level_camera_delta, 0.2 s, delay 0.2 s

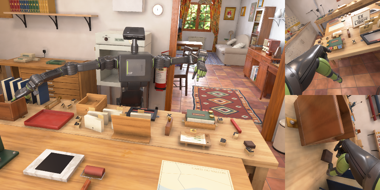R -822 612 1352, -22 92 32, -87 -4 -49, 30, tips 16 16 107, 16 79 107, 6 43 74, -10 40 66, -22 39 60. L 409 438 1508, -27 95 -16, -5 15 99, 72, tips 15 12 123, 16 -105 124, 6 -43 74, -10 -40 66, -21 -39 60. Base. Camera 643, 1 36 93, 100 -3 0

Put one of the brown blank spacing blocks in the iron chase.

R498524498500500500499t500500500i500500500m500500500r500500500l500500500 L500500500500500500499t500500500i500500500m500500500r500500500l500500500
